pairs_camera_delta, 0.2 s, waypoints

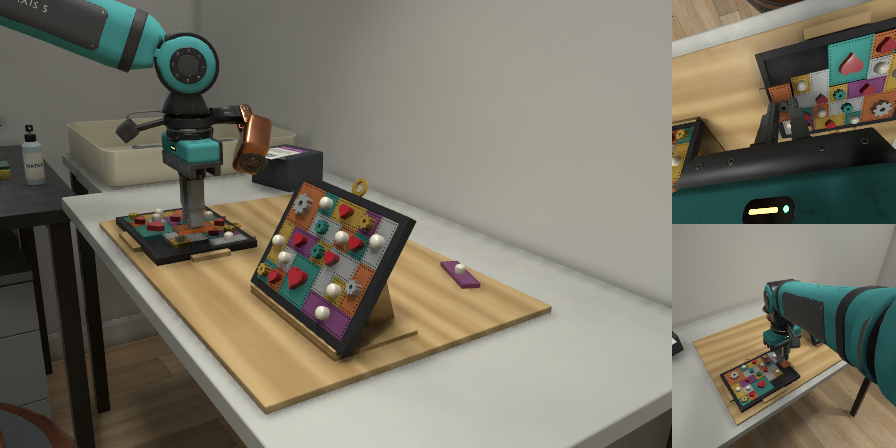R -214 -11 910, -3 95 32, -56 -28 78, 16. Camera 354, 3 -95 -32

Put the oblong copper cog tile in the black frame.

position x=-1 y=+12 z=+3 rotation rx=+0.0 ry=+0.3 rz=+0.0 grip=-16
